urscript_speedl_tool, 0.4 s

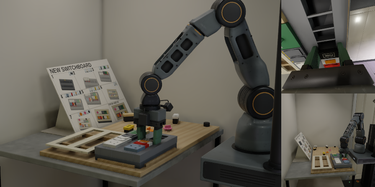R 34 431 1511, 0 100 0, 86 0 -50, 48. Base. Camera 504, 0 18 98, 100 -1 0

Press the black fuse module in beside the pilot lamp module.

speedl(in_tool([0.000, 0.000, -0.035, 0.00, 0.01, 0.00]), a=5)
rq_move(85)
set_base([0.000, 0.000, 0.000])
